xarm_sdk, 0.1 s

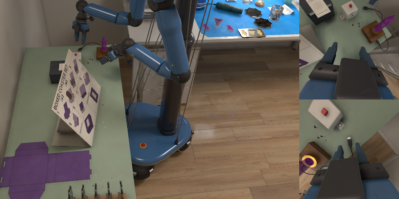R 439 -290 67, 15 19 -97, 78 -63 0, 39. L 296 -14 133, 46 -49 -74, -73 -69 1, 70. Base. Camera 410 1415 1288, -18 -67 -72, -98 19 6
right.set_servo_cartesian([438.6, -289.5, 67.5, 179.9, -14.0, 51.0])
right.set_gripper_position(357)
left.set_servo_cartesian([296.1, -14.2, 133.2, 179.4, -42.0, -46.2])
left.set_gripper_position(636)
base.move(0.0, 0.0, 0.0)

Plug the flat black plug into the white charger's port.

right.set_servo_cartesian([438.7, -289.5, 53.2, 179.9, -14.0, 51.0])
base.move(-0.1, 0.0, 0.0)
